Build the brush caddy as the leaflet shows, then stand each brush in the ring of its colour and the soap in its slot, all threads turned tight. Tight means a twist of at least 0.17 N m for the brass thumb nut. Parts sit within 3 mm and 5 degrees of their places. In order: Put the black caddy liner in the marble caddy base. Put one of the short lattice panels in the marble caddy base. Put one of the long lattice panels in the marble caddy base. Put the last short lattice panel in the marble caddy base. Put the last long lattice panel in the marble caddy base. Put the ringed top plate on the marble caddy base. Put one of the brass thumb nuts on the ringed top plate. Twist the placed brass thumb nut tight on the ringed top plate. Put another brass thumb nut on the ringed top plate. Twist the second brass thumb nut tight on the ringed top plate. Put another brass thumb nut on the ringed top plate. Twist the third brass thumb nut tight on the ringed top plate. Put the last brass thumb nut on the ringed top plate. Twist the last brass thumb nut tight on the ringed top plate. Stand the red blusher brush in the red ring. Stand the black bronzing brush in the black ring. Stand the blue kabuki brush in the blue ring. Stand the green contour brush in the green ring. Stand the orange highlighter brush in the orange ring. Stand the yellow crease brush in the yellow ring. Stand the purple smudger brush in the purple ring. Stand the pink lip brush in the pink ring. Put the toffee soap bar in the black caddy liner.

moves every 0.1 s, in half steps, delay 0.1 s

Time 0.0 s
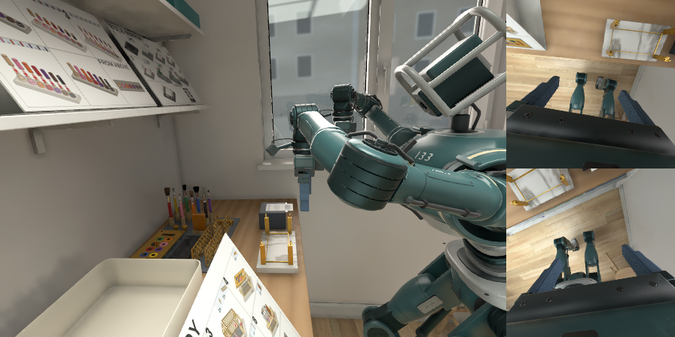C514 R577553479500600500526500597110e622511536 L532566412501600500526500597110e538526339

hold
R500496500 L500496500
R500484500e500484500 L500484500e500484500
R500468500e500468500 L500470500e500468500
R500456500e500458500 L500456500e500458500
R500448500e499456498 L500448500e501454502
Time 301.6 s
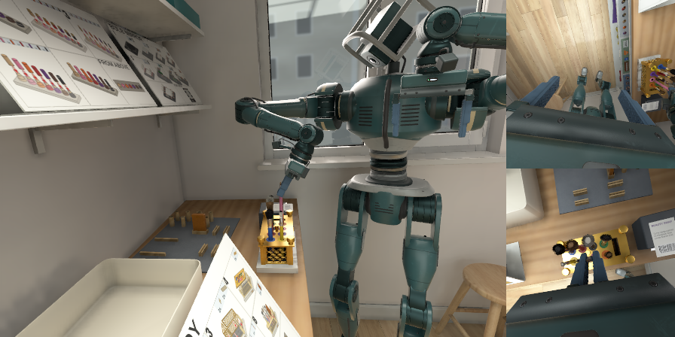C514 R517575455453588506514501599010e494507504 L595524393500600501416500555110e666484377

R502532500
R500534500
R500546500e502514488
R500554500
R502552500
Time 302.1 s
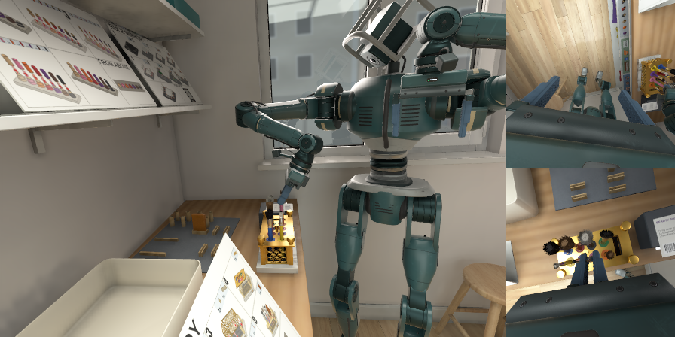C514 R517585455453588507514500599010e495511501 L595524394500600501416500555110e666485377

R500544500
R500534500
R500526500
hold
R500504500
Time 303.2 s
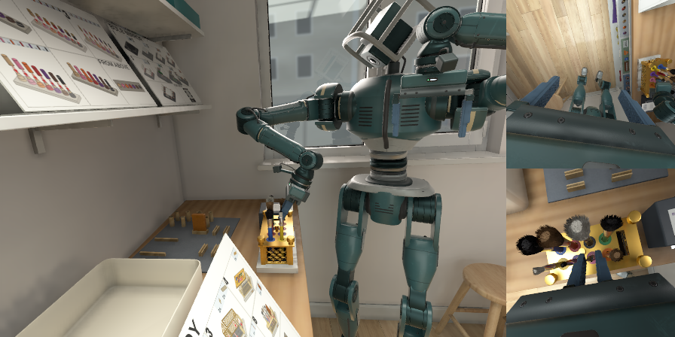C514 R517595455454588507514500599018e495516500 L595524393500600501416500555110e666485377

R500490500
R500472500
R500448500
R500422500
R496406504500502500500
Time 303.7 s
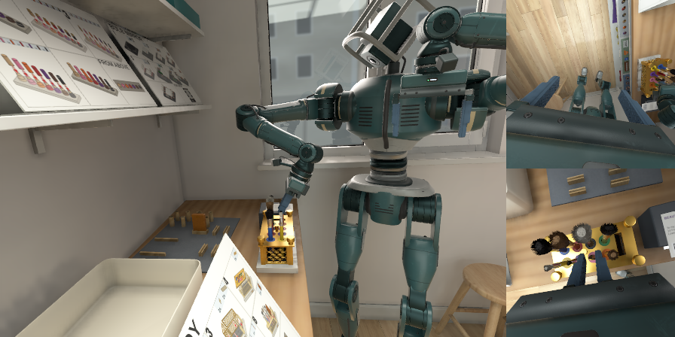C514 R517585455454588507514500599018e495511502 L595524393500600501416500555110e666485377

R486398510500508498500
R470412518500518494500
R454438526498528488500
R444468534496534486504
R440494536496536486500e504498572
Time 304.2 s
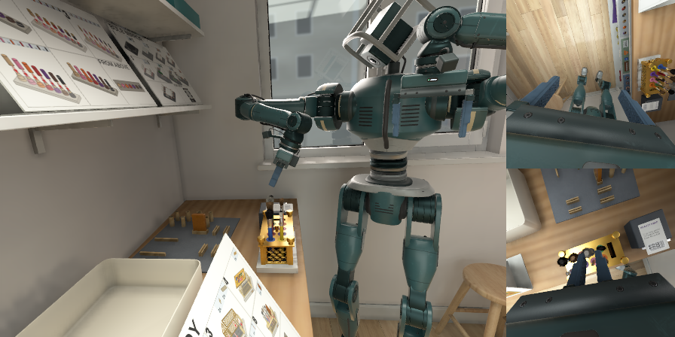C514 R507565462464592514535500594022e494504518 L595524393500600501416500555110e666485377

R440512534496536488509
R440520532494536488500
R442526534492534488507
R442528534492534488500
R440528532492536490506
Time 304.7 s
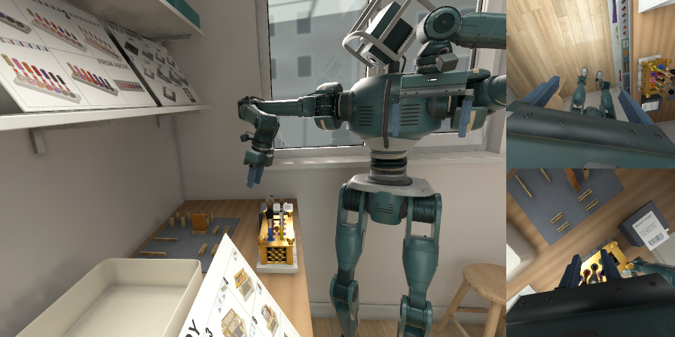C514 R493571471478596517561499579036e497506534 L595524394500600501416500555110e666484377

R440526530490536490500
R440526532490536490507
R442524532490534492500
R442524530488534492507
R440526528488536492500
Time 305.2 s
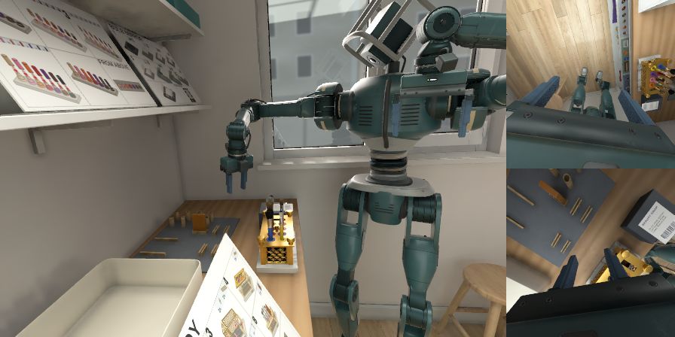C514 R478577480492599513583499556056e499508543 L595524393500600501416500555110e666484377

R438526530486536494507
R438526530486536494500
R438524530486536496506
R440524528486534496500
R440526528486534496500
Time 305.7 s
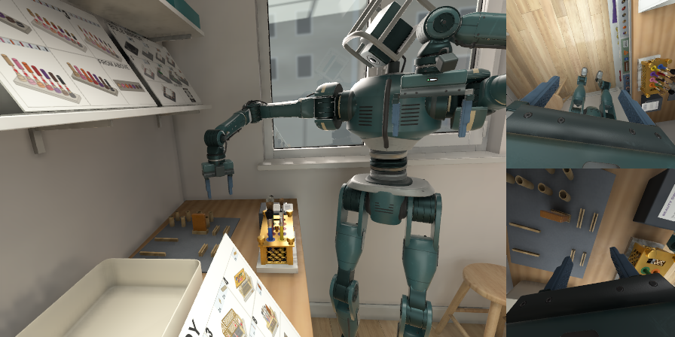C514 R461584488500600502597500525070e501510546 L595524393500600501416500555110e666484377

R438526528486534498500
R436524528486536500500
R436524528486536500500
R438532528486534500500
R442546524486532502500
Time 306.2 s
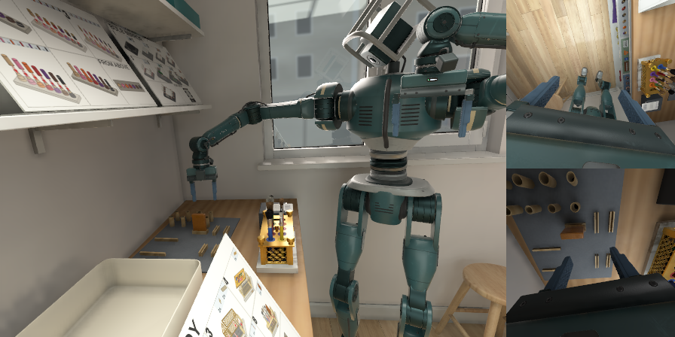C514 R445591496500599488600499493070e500511544 L595524393500600501416500555110e666484377

R454550520490524502500e490508474
R472546512496514502500e490506472
R488532504498506502500
R498516500
hold
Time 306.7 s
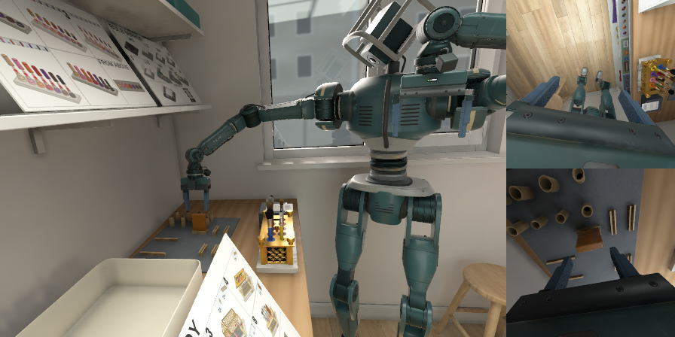C514 R438602499497599484598499481070e498513539 L595524393500600501416500555110e666484377

hold
hold
R500518500
R502534500
R502538500
R500530500
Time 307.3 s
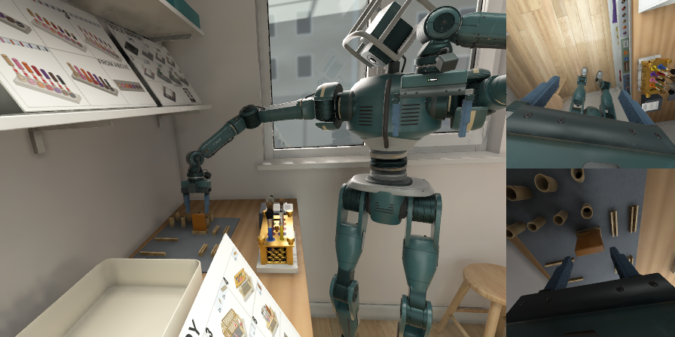C514 R439606499497599484598499481070e498515536 L595524393500600501416500555110e666484377

hold
R500504500
hold
R500500500500500500495
R500500500
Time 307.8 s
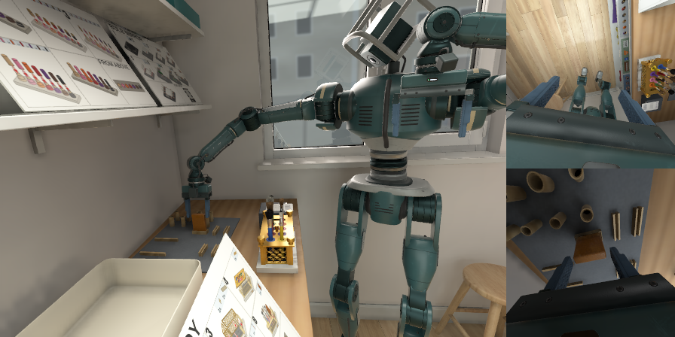C514 R439609499497599484598499481065e497516535 L595524393500600501416500555110e666484377

R500500500500500500495
hold
R500500500500500500495
hold
R500500500500500500495
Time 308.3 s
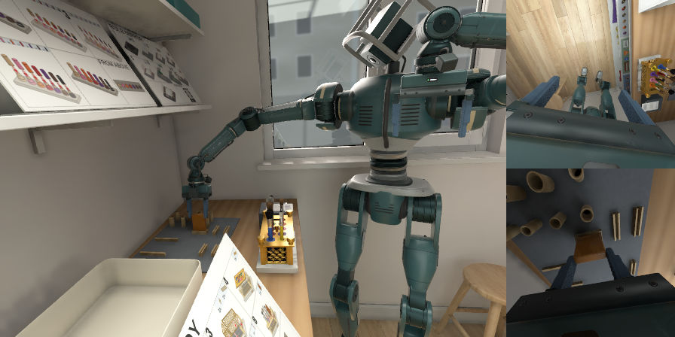C514 R439609499497599484598499481055e497516535 L595524393500600501416500555110e666484377

hold
R500500500500500500495
hold
R500500500500500500504
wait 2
R500484500
R502464500
R504440500
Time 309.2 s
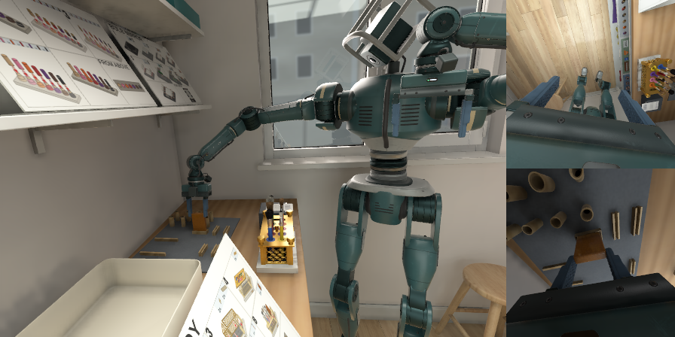C514 R439604499497599484598500481054e498515537 L595524393500600501416500555110e666484377

R510424498
R532420490
R558428482500498500500
R580446474
R594462471500498498500
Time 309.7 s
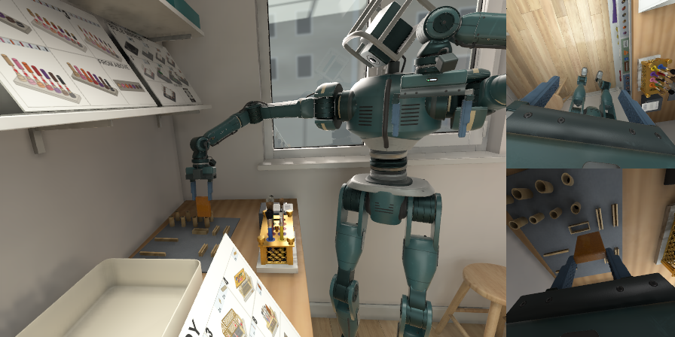C514 R450587495496599484598501482054e504510551 L595524393500600501416500555110e666484377

R600470469500498498500
R600472467500496498500
R600472467
R600472469500498498500
R600472469e514504516
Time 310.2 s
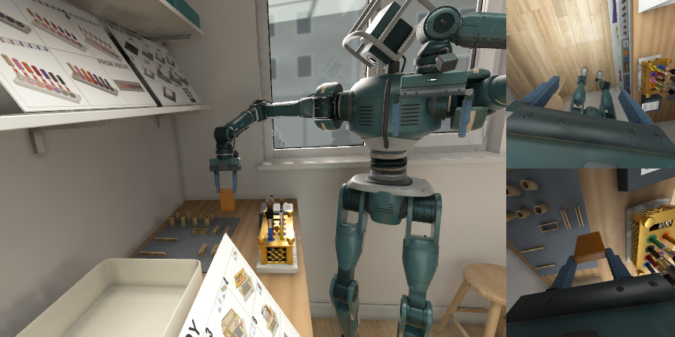C514 R475579487496599484599501483054e509509560 L595524393500600501416500555110e666484377

R600472467500498498500e510506510
R600474467500496498500e502506502
R600478467
R602486469500498500500
R598496469500498500500
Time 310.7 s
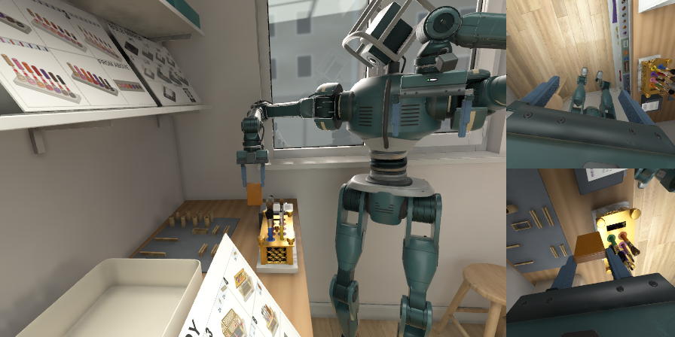C514 R502573478496599483599502485054e509510560 L595524393500600501416500555110e666485377

R584524474
R566550480500498498500
R538554488
R516542496
R504524500
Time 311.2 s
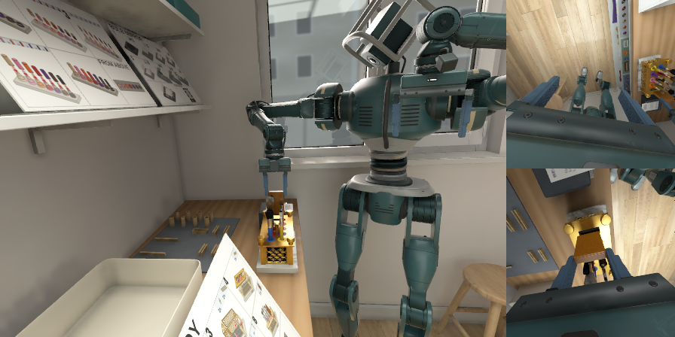C514 R516583473497599483599501487054e504510553 L595524393500600501416500555110e666485377

hold
hold
hold
R498512498500498500500
R498524498
R500532498
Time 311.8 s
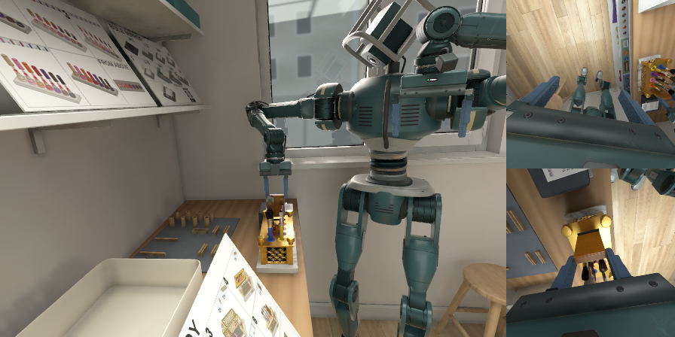C514 R516586473497599483599501487054e504511551 L595524393500600501416500555110e666485377

R502534500
R502544500
R500552500
R500552500
R498542500
